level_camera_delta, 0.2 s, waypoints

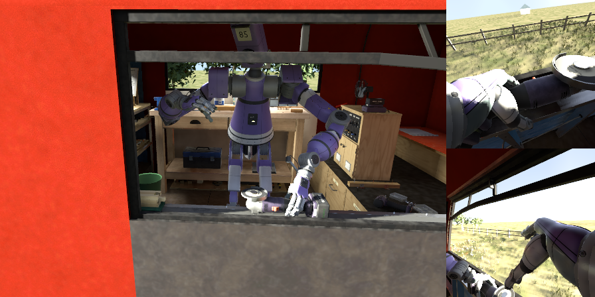R -44 195 1185, 77 58 -26, 14 -55 -82, 96, tips 15 -12 123, 21 106 124, 4 106 125, -13 107 122. L 267 555 1066, -44 90 5, 4 -4 100, 79, tips 15 -4 124, 21 -103 125, 4 -93 124, -12 -87 121. Base. Camera 1293, 0 28 96, 100 -1 0

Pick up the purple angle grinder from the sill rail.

R500500500501500502500t500500500i500500500r500500500 L501503501500500500502t500503500i500504501m499500501r499479498 B500500500
